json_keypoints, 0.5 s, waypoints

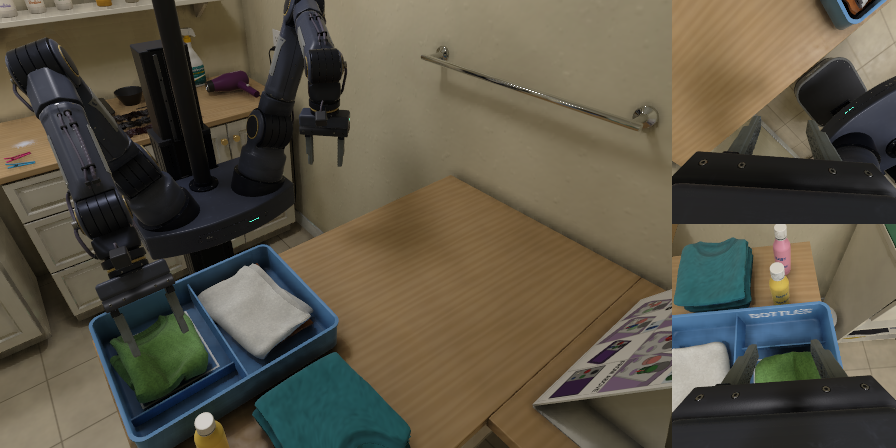R 588 -315 141, 64 0 -77, 0 -100 0, 70. L 378 181 222, 0 0 -100, -71 -71 0, 60. Base. Camera 1137 -350 733, -64 47 -61, 60 80 0
{"right": {"points": [511.3, -315.1, 232.8, 588.4, -270.0, 140.8, 588.2, -360.1, 140.7]}, "left": {"points": [378.0, 180.6, 341.9, 349.1, 152.4, 222.0, 406.0, 209.2, 221.9]}, "base": [0.0, 0.0, 0.000]}

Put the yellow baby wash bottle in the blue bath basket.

{"right": {"points": [510.7, -315.6, 233.4, 587.8, -270.6, 141.4, 587.7, -360.7, 141.3]}, "left": {"points": [377.3, 180.5, 342.3, 348.6, 152.2, 222.4, 405.5, 209.1, 222.3]}, "base": [103.1, 0.2, -0.004]}
